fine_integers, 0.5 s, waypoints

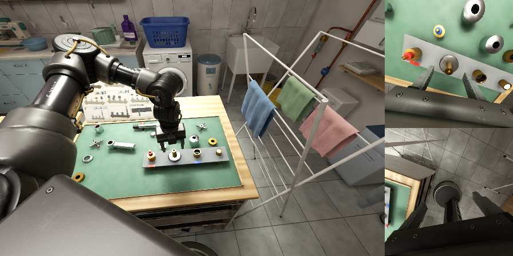R 340 -300 326, 0 0 -100, -42 -91 0, 110. L 444 274 122, 1 0 -100, 61 -79 1, 70. Base. Camera 123 34 652, 63 29 -72, 42 -91 0
33999,-29968,32594,30657,-6837,-65,11000,44391,27442,12247,29710,10085,73,6986,0,0,0

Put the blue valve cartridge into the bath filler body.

33985,-29987,32633,30655,-6836,-63,11000,46061,31446,14298,29730,10083,15,3986,-3,1,1
